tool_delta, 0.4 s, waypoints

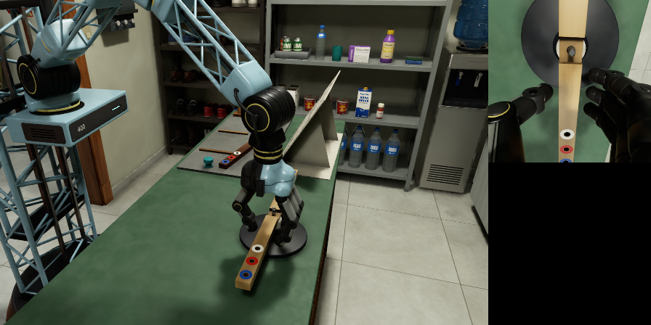R 52 499 670, 2 100 2, 95 -1 -32, 48, tips 0 -37 176, 30 34 178, 0 35 178, -30 35 178. Base. Camera 574, 0 45 89, 100 0 0

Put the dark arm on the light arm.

R505499481500500500512t500493500i500508500m500507500r500507500 B500500500
